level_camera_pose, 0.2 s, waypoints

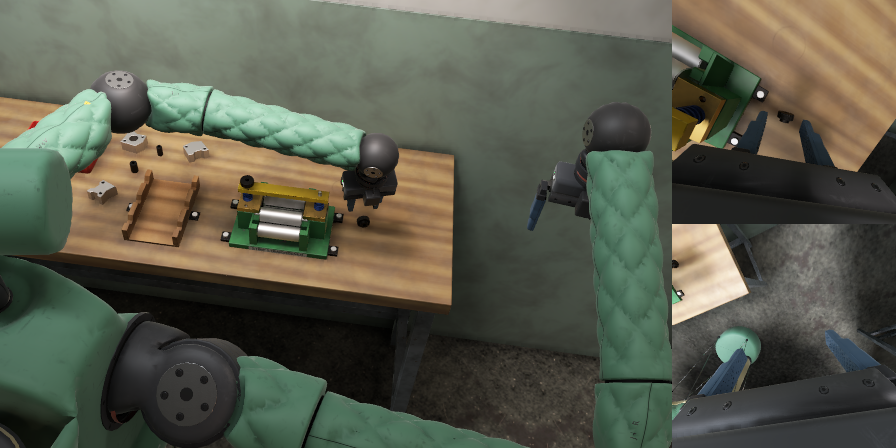R 430 843 731, 0 100 0, 97 0 -25, 110. L 128 1150 1050, -4 97 25, 98 -1 18, 46. Base. Camera 1228, 4 76 65, 100 -6 0
R607711433500600500597500475110 L532787513496597525598499518046 B500500500

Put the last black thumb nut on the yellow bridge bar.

L532788513500600501598500520046
